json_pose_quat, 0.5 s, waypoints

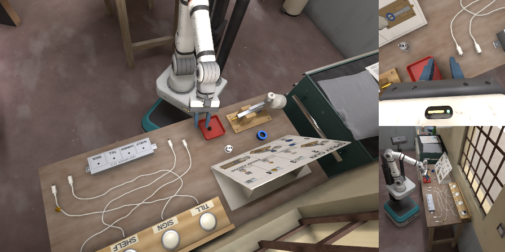R 352 262 111, 39 29 -87, 58 -81 -1, 34. Base. Camera 771 348 902, -43 -14 -89, -52 84 12
{"arm": {"position": [0.352, 0.262, 0.111], "rotation": [0.080, -0.923, -0.293, -0.237], "gripper": 0.034}, "base": [0.000, 0.000, 0.000]}

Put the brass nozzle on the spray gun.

{"arm": {"position": [0.469, 0.203, 0.121], "rotation": [0.041, -0.955, -0.138, -0.261]}}
